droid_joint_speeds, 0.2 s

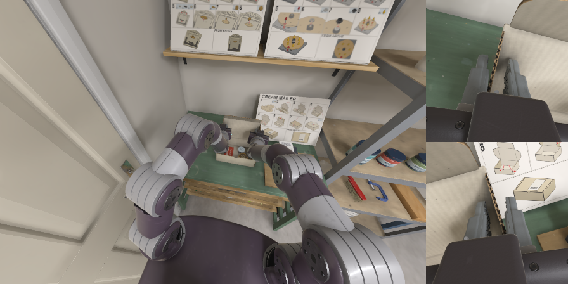R joints -16 7 77 55 39 -36 -25, 639 -105 174, 94 -11 -32, -12 -99 -1, 22. L joints -17 23 44 84 31 -44 -15, 639 101 174, 94 10 -33, 11 -99 1, 22. Torso joints 716. Base. Camera 19 18 740, 64 15 -75, 23 -97 0

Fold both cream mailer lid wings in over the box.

[0.00, 0.00, 0.00, 0.00, 0.00, 0.01, 0.00, 0.79, 0.00, 0.00, 0.00, 0.00, 0.00, 0.00, 0.00, 0.78, 0.000, 0.000, 0.000, 0.00]
